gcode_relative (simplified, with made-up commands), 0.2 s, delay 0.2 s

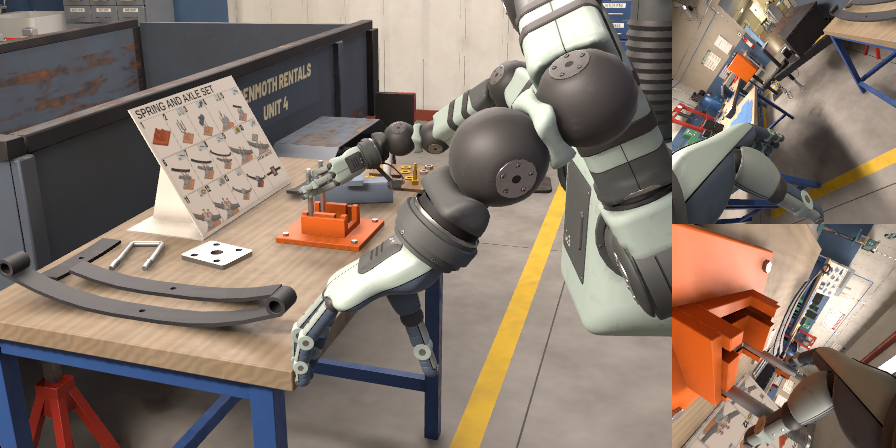R 542 -574 899, 86 -26 -44, 30 95 2, 81, tips 13 -11 103, 20 88 105, 5 89 105, -8 34 54. L 370 422 1058, 0 0 -100, -100 0 0, 81, tips 13 10 103, 18 -89 104, 3 -89 105, -11 -90 102. Base. Camera 330 1003 1388, 10 -94 -34, -99 -10 -3

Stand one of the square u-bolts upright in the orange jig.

T1 G91 G1 X-7.5 Y2.3 Z23.8
